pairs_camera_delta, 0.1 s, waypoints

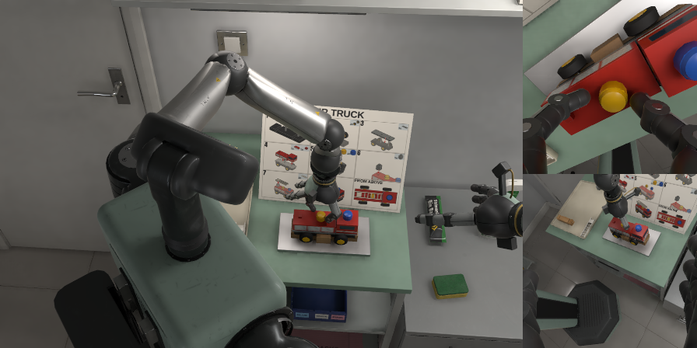R 365 67 1142, -49 -6 87, 86 -23 47, 126, tips 0 -75 145, 23 74 147, 0 74 147, -23 74 147. L 163 106 1645, 2 63 78, 73 52 -44, 35, tips 0 28 145, 23 -103 129, 0 -25 147, -23 -99 132. Base. Camera 1443, -3 -64 -77

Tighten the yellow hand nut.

R: position x=+1 y=+0 z=+1 rotation rx=+0.0 ry=+0.0 rz=+0.0 | L: position x=+1 y=+1 z=-1 rotation rx=-1.0 ry=-32.1 rz=-40.0 grip=+1 thumb thumb_x=+0 thumb_y=-1 thumb_z=+0 index index_x=+0 index_y=+0 index_z=+0 middle middle_x=+0 middle_y=+0 middle_z=+0 ring ring_x=+0 ring_y=-4 ring_z=-4 | base forward=+0 left=+0 turn_left=+0.0
